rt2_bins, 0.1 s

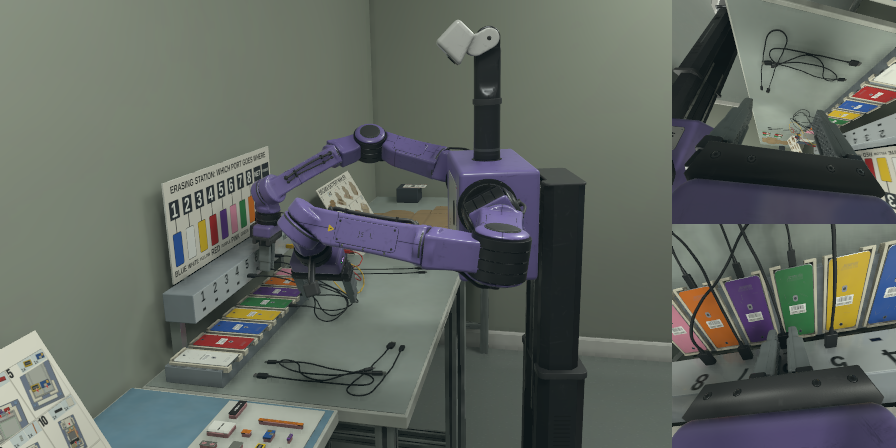R 622 -162 145, 10 -3 -99, 21 98 -1, 15. L 398 330 241, -12 -56 -82, 98 -21 0, 84. Base. Camera 261 1574 691, 9 -97 -24, -100 -8 -5

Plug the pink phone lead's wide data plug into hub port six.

0 131 128 127 128 128 128 255 128 128 128 128 128 128 27 128 128 128
